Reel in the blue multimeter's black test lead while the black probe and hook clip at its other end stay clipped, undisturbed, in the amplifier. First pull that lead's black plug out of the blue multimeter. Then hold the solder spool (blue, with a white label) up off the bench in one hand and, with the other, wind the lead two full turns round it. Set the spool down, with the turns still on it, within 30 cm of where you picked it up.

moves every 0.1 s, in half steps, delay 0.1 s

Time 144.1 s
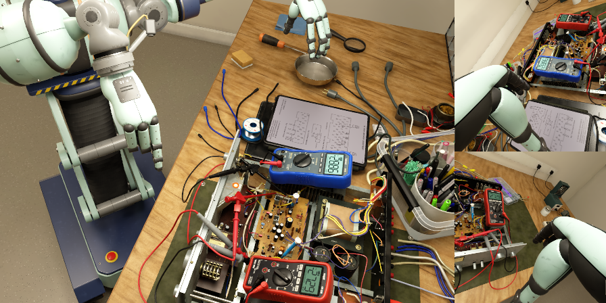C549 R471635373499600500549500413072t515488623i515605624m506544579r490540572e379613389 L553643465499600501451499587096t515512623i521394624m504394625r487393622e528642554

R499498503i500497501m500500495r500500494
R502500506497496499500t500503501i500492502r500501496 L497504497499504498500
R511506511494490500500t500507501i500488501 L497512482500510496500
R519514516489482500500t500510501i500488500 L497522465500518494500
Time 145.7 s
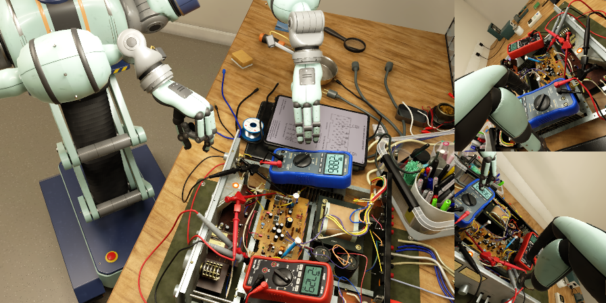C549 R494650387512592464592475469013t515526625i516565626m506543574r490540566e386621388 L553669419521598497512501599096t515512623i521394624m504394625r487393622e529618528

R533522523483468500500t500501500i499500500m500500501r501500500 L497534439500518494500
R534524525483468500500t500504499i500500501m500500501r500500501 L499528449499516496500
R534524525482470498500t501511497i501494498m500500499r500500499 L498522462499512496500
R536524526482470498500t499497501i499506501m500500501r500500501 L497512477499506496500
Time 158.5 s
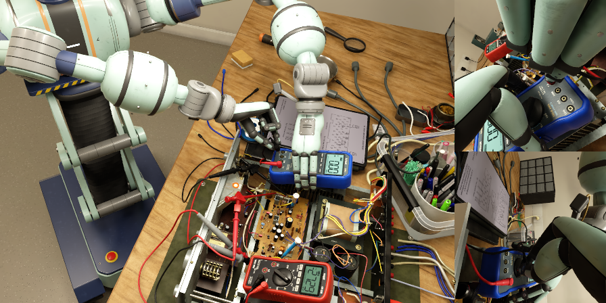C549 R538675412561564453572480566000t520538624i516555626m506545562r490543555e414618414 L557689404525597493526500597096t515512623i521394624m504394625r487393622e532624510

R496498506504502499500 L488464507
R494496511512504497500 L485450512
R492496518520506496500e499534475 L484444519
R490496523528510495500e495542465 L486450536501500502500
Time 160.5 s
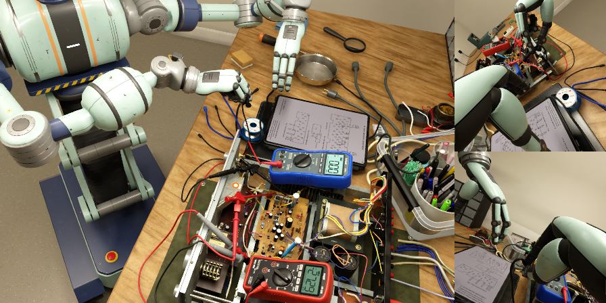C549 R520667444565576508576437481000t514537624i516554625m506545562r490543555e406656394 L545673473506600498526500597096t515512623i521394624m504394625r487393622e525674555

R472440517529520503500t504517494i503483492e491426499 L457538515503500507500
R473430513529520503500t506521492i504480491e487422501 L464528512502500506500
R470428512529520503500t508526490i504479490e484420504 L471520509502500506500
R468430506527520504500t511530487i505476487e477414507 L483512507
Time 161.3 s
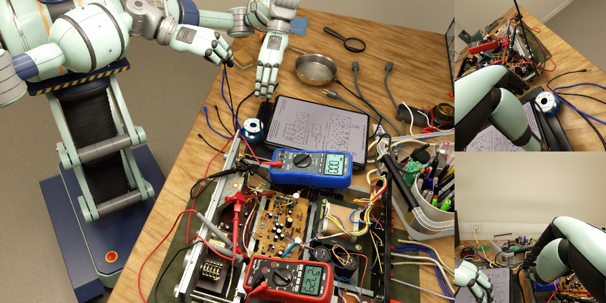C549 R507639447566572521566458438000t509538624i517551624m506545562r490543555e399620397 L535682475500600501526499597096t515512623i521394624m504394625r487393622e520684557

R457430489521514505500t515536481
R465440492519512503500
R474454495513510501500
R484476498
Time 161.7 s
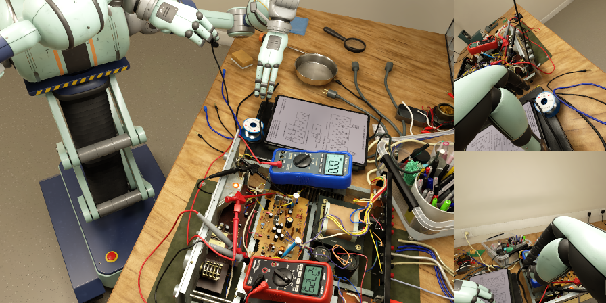C549 R498624444567570525559471425000t508539623i518552625m506545562r490543555e391610397 L535682475500600501526499597096t515512623i521394624m504394625r487393622e520684557

R494492500503502501500t517530486i505474486
Rt516522491i503482491m500501499r500501499
Rt516517494i502487494
hold
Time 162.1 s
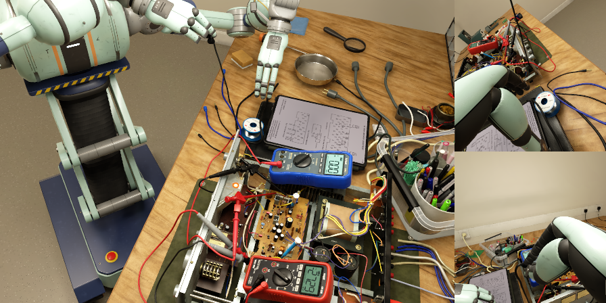C549 R497624444567570525559472424000t514537624i516554625m506545562r490544555e390610397 L535682475500600501526499597096t515512623i521394624m504394625r487393622e520684557

Rt506517494m500500501r500500501
R498496505t501517494i502483493m500499501
Rt498516494
R498496505
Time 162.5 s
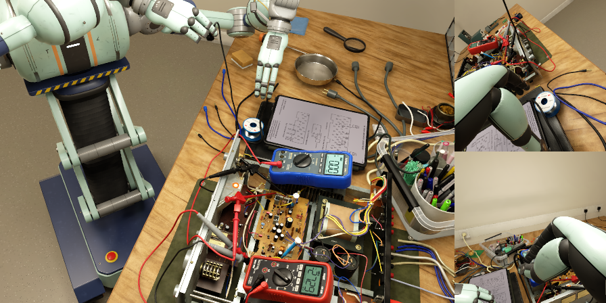C549 R497624444566570525559472424000t520537624i521554626m506545562r490544556e390610397 L535682475500600501526499597096t515512623i521394624m504394625r487393622e520684557

Ri499481492
Rt504516494
hold
Rt506517494i502483493
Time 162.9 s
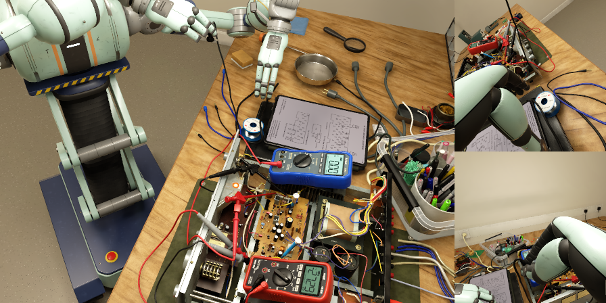C549 R497623445567570525559472424000t518537624i516554626m506545562r490544556e390610397 L535682475500600501526499597096t515512623i521394624m504394625r487393622e520684557

hold
Rt502517494i503484493
hold
Rt499517494
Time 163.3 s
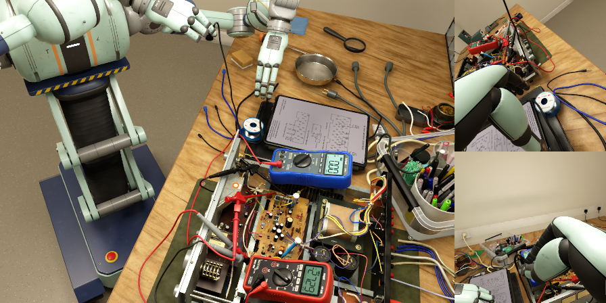C549 R497623445567570525559472424000t520537624i516554626m506545562r490544556e390610397 L535682475500600501526499597096t515512623i521394624m504394625r487393622e520684557

hold
hold
hold
hold
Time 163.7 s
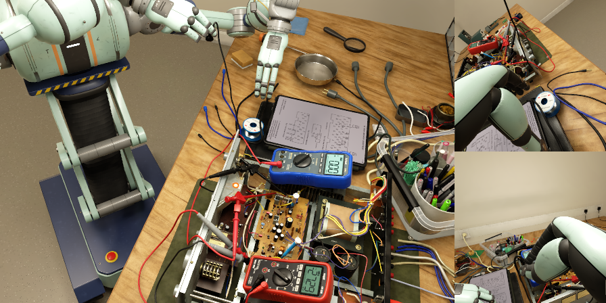C549 R497623445567570525559472424000t518537625i516554625m506545562r490544556e390610397 L535682475500600501526499597096t515512623i521394624m504394625r487393622e520684557

hold
Rt500517494
hold
hold
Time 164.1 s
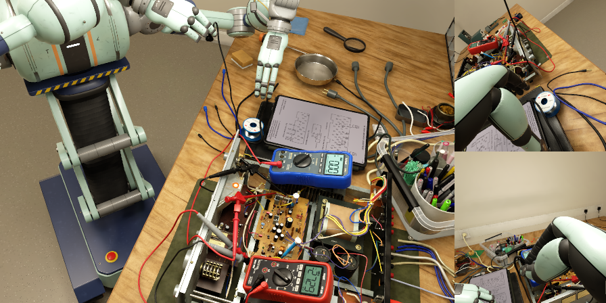C549 R497623445567570525559472424000t517537625i516554625m506545562r490544556e390610397 L535682475500600501526499597096t515512623i521394624m504394625r487393622e520684557

hold
hold
hold
Rt500517494i503483493
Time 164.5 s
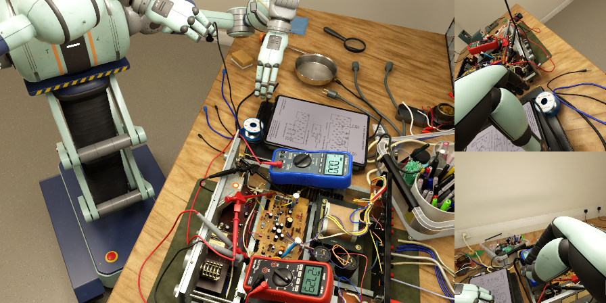C549 R497623445567570525559472424000t516537624i516554625m506545562r490544556e390610397 L535682475500600501526499597096t515512623i521394624m504394625r487393622e520684557

hold
hold
hold
hold
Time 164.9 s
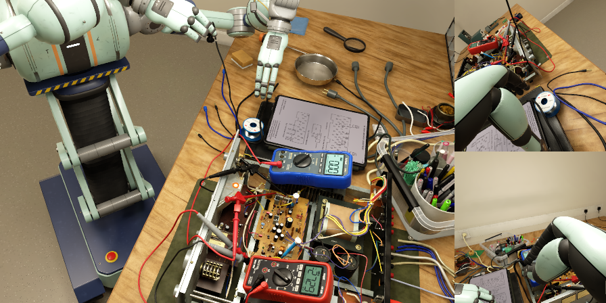C549 R497623445567570525559472424000t514537624i517554626m506545562r490544556e390610397 L535682475500600501526499597096t515512623i521394624m504394625r487393622e520684557

hold
hold
hold
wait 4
Rt504517494i502483492
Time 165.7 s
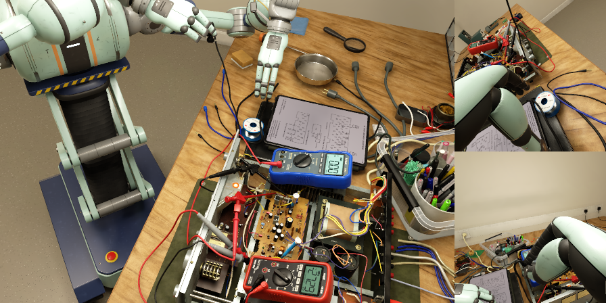C549 R497623445567570525559472424000t514537624i517554626m506545562r490544556e390610397 L535682475500600501526499597096t515512623i521394624m504394625r487393622e520684557

hold
hold
hold
hold
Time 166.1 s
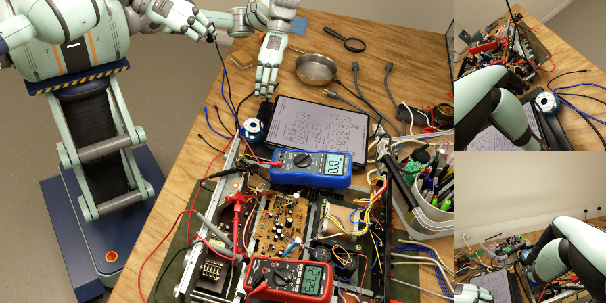C549 R497623445567570525559472424000t514537624i516554625m506545563r490544556e390610397 L535682475500600501526499597096t515512623i521394624m504394625r487393622e520684557

hold
hold
hold
hold
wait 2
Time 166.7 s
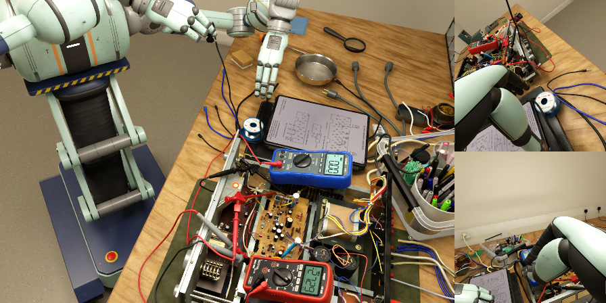C549 R497623445567570525559472424000t514537624i517554625m506545563r490544556e390610397 L535682475500600501526499597096t515512623i521394624m504394625r487393622e520684557

hold
hold
hold
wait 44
Rt505517493i503484493
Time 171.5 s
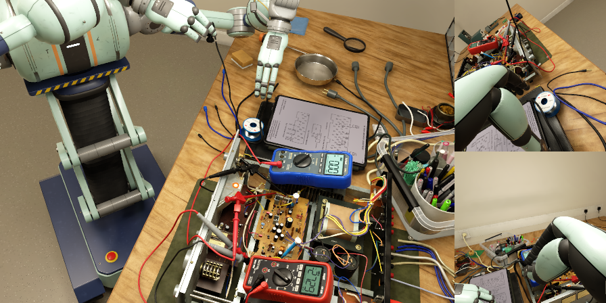C549 R497623445567570525559472424000t514537624i517554625m506545563r490544556e390610397 L535682475500600501526499597096t515512623i521394624m504394625r487393622e520684557

hold
hold
hold
hold
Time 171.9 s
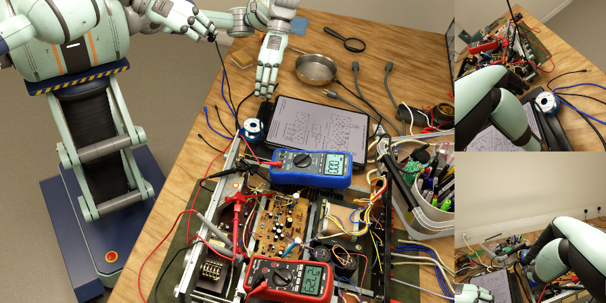C549 R497623445567570525559472424000t515538624i519554625m506545563r490544556e390610397 L535682475500600501526499597096t515512623i521394624m504394625r487393622e520684557

hold
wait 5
Rt505516494i500483492
hold
hold
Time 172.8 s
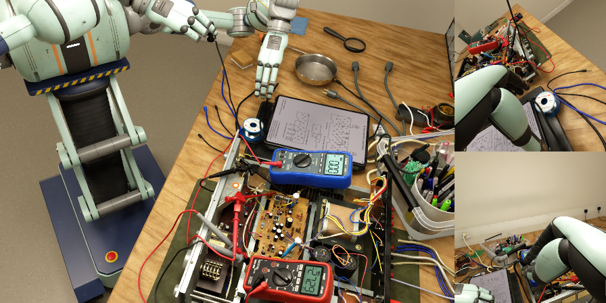C549 R497623445567570525559472424000t515537624i517554625m506545562r490544556e390610397 L535682475500600501526499597096t515512623i521394624m504394625r487393622e520684557

Rt504517494i503484493
hold
hold
hold
hold
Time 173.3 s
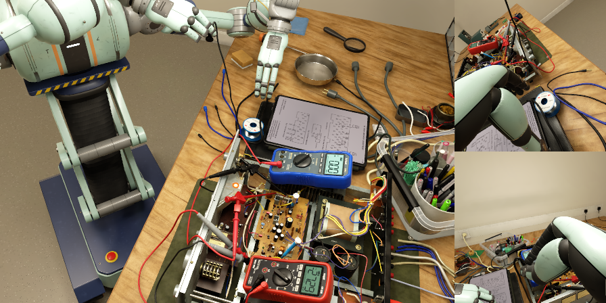C549 R497623445567570525559472424000t517537624i516554625m506545562r490544556e390610397 L535682475500600501526499597096t515512623i521394624m504394625r487393622e520684557

hold
Rt502517494
hold
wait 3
Rt501517494
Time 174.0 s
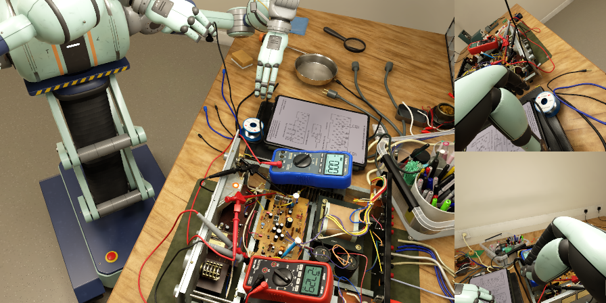C549 R497623445567570525559472424000t516537624i516554625m506545562r490544556e390610397 L535682475500600501526499597096t515512623i521394624m504394625r487393622e520684557

hold
Lr500501500
Li501500500m501500500r500519501
Li502500500r501549490
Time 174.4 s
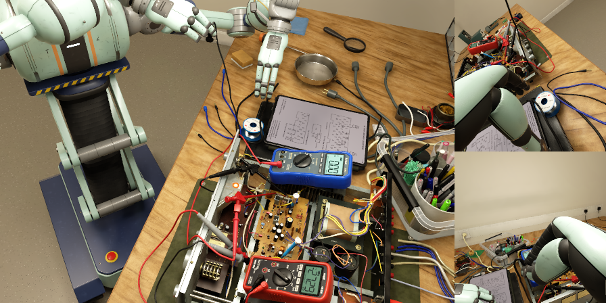C549 R497623445567570525559472424000t515537624i516554625m506545562r490544556e390610397 L535682475500600501526499597096t515512623i521394624m504394625r487397622e520684557

Lm502500500r502564460
Li502500500r502546449
Lr502520458
Lr501502479
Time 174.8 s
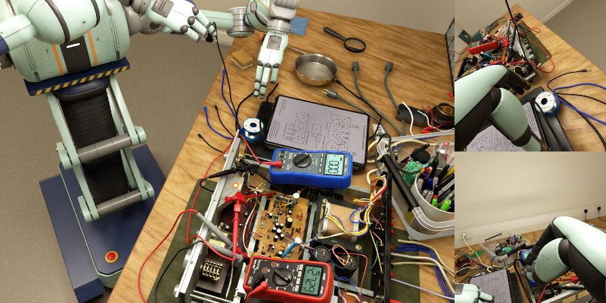C549 R497623445567570525559472424000t515537624i516554625m506545562r490544556e390610397 L535682475500600501526499597096t515512623i523394624m506394625r489460580e520684557

hold
Lr500499496
hold
Lr500500499
R497502503
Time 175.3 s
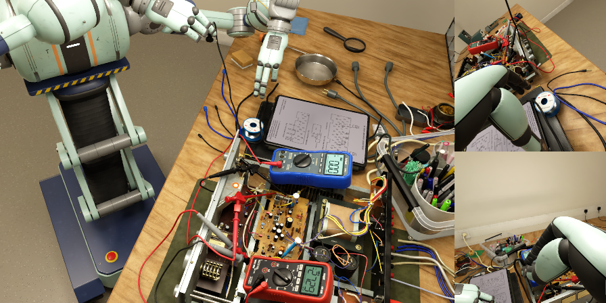C549 R497623445567570525559472424000t515537624i516554625m506545562r490544556e390610397 L535682475500600501526499597096t516512623i524394624m506394625r490459566e520684557

R498516512503498501500
R497536520505496502500t501517494
R497558529509494505500
R497574536511492506500
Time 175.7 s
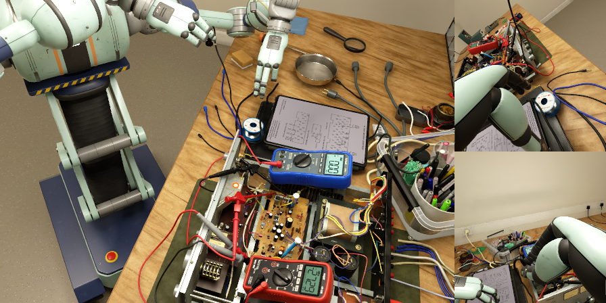C549 R497631448564570530561476425000t515537624i516554625m506545562r490544556e392613396 L535682475500600501526499597096t516512623i524394624m506394625r490460566e520684557

R497584542512492508500
R497586542512490508500
R495588543514490507500
R494586539514492507500
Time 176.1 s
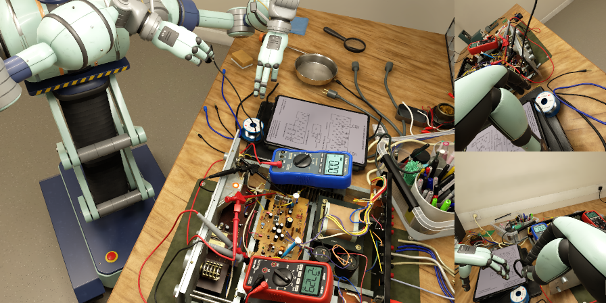C549 R496650457558571541567486427000t514537624i517554625m506545562r490544556e398624395 L535682475500600501526499597096t516512623i524394624m506394625r490460566e520684557

R492580533509494507500e511548489
R490574530506494504500e502522493
R487568522505496502500e498524490
R483564517503498503500e501544487
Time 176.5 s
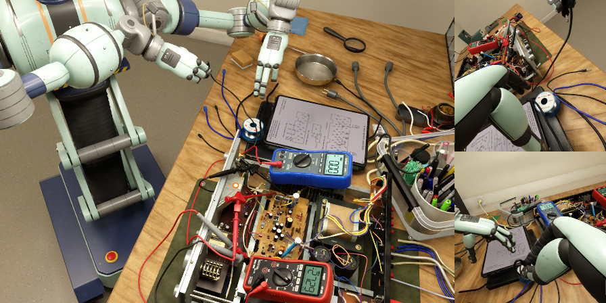C549 R494665463554570547571493430000t514537624i517554625m506545562r490544556e401629395 L535682475500600501526499597096t516512623i524394624m506394625r490460566e520684557

R484564515503498503500e502564482
R484564515503498503500e499566481
R482558514503498503500
R478554509504496500500e486562482
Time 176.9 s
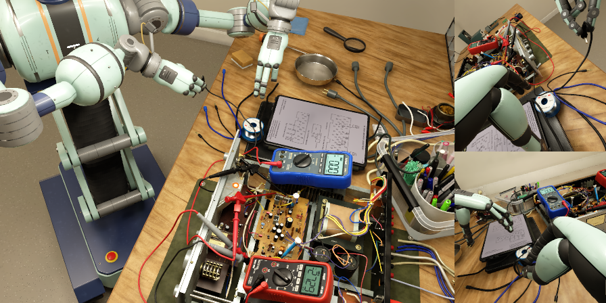C549 R491680466552569550572497431000t514537624i517554625m506545562r490544556e403641393 L535682475500600501526499597096t516512623i524394624m506394625r490460566e520684557

R470540499506494498500e466562468
R461522490507494497500e450548462
R454508482507494497500 L497500499
R450500477509492494500 L496504495t499493502i500505501m500501500
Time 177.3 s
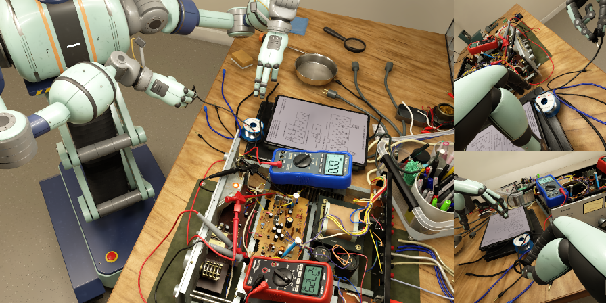C549 R484686464551566555574498433000t514537624i517554625m506545562r490544556e398650389 L535682475500600501526499597096t516512623i524394624m506394625r490460566e520684557

R448498473510490494500 L492514486t499490501i500509501m500505500
R448494473510490494500 L490520474498500501500i500511501m500508500
R448492471509492496500 L487528462t500494500i500506500m500511500
R449492469509494496500 L485534457t500495500i500505500m500510500
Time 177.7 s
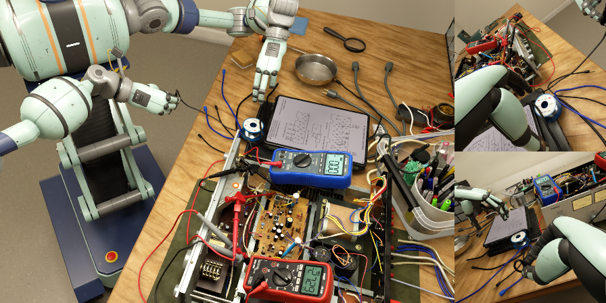C549 R472685457550559564579500439000t514537624i517554625m506545562r490544556e378655379 L534687469500600500526500597084t515502624i524405625m506402625r490460566e520684557

R452490461507494497500 L486534458i500503500m500505500
R454488454504496499500e401484479 L487532462i500501500m501500500e521462494
R457484446501498497500e400470486 L489528472497502499500t500491501i500504501m500503500r500500499e519464493
R458484443 L491522484t500499500i500501500m500502500r500500499
